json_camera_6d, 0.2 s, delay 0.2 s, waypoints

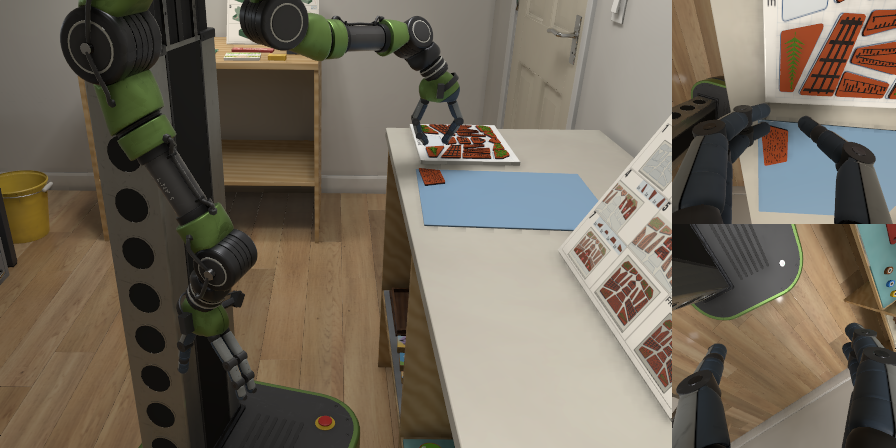R -206 256 1073, 8 94 32, 82 12 -56, 126, tips 0 -75 146, 12 74 147, -12 74 147. L 230 -202 1484, -1 90 43, 100 4 -5, 30, tips 0 24 145, 12 -23 147, -12 -23 147. Base. Camera 1347, 1 -90 -43
{"right": {"position": [-0.206, 0.256, 1.073], "rotation": [0.566, -0.308, 0.765, 0.821, 0.122, -0.558], "gripper": 0.126, "thumb": [0.000, -0.075, 0.146], "index": [0.012, 0.074, 0.147], "middle": [-0.012, 0.074, 0.147]}, "left": {"position": [0.230, -0.202, 1.484], "rotation": [0.060, -0.433, 0.900, 0.998, 0.039, -0.048], "gripper": 0.030, "thumb": [0.000, 0.024, 0.145], "index": [0.012, -0.023, 0.147], "middle": [-0.012, -0.023, 0.147]}, "base": [0.000, 0.000, 0.000]}

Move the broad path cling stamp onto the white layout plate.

{"right": {"position": [-0.206, 0.255, 1.073], "rotation": [0.566, -0.309, 0.764, 0.820, 0.114, -0.561], "gripper": 0.126, "thumb": [0.000, -0.075, 0.146], "index": [0.012, 0.074, 0.147], "middle": [-0.012, 0.074, 0.147]}, "left": {"position": [0.217, -0.147, 1.414], "rotation": [-0.010, -0.435, 0.901, 1.000, 0.001, 0.011], "gripper": 0.031, "thumb": [0.000, 0.023, 0.145], "index": [0.012, -0.024, 0.147], "middle": [-0.012, -0.023, 0.147]}, "base": [0.000, 0.000, 0.000]}
